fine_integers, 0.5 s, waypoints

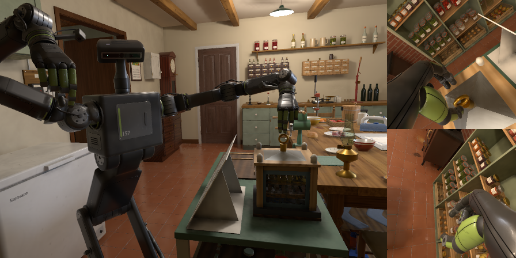R 376 -357 486, 0 0 -100, 100 0 0, 22, tips 15 21 124, 15 72 125, 6 43 74, -10 40 66, -21 39 60. L 546 390 325, -2 -1 -100, -46 89 0, 42, tips 15 -18 124, 24 -75 126, 6 -75 125, -10 -40 66, -22 -39 59. Base. Camera 1015 -582 514, -70 70 -17, 71 70 -4
37589,-35697,48638,-22191,-22201,14,2161,1463,2114,12415,1517,7203,12506,604,4347,7442,-1005,4007,6591,-2135,3926,5954,54606,38982,32541,7478,-30335,92,4208,1536,-1835,12434,2359,-7543,12553,628,-7541,12547,-982,-4035,6615,-2165,-3909,5897,0,0,0

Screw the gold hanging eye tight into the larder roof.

37532,-35660,48713,-22198,-22200,-4,2155,1475,2098,12417,1501,7220,12507,598,4348,7452,-1010,4008,6589,-2104,3928,5967,48168,31961,36685,16122,-26770,6,4207,1566,-1820,12435,2359,-7538,12555,606,-7605,12510,-992,-4055,6571,-2143,-3911,5909,-7,40,1
